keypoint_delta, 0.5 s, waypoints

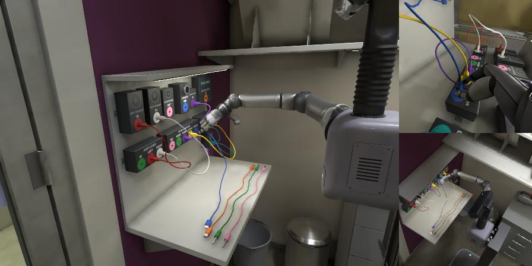R -3 311 1035, -68 68 28, -43 -7 -90, 7, tips 12 25 105, 13 50 107, 6 38 54, -8 36 47. Base. Camera 534, -1 30 96, 100 4 0

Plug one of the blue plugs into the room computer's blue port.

R498501503496500493502500505t503521493i503479491m500500499r500500499 B500500500
